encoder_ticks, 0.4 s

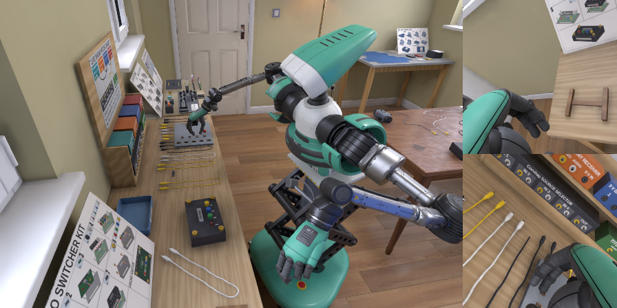R joints 88 116 -91 118 78 -40 19, 392 -519 97, 0 0 -100, 98 -18 0, 21, tips 15 29 124, 24 65 125, 7 65 125, -10 40 66, -21 39 59. L joints 138 109 -112 131 63 -81 45, 420 432 205, 1 0 -100, -92 -39 -1, 25, tips 15 -27 125, 24 -67 126, 6 -67 126, -10 -41 66, -21 -39 60. Torso joints 187. Base. Camera 713 768 805, -31 -78 -54, -93 37 1
3052,3369,1010,3390,2931,1594,2262,21,15,29,124,24,65,125,7,65,125,-10,40,66,-21,39,59,3622,3286,774,3538,2767,1127,2564,25,15,-27,125,24,-67,126,6,-67,126,-10,-41,66,-21,-39,60,187,0,0,2048

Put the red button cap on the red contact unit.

3083,3439,972,3249,3164,1604,1936,20,15,29,124,24,65,125,7,65,125,-10,40,66,-21,39,59,3621,3286,773,3538,2766,1128,2565,25,14,-27,124,24,-67,126,6,-67,126,-10,-41,65,-21,-39,60,188,0,0,2048
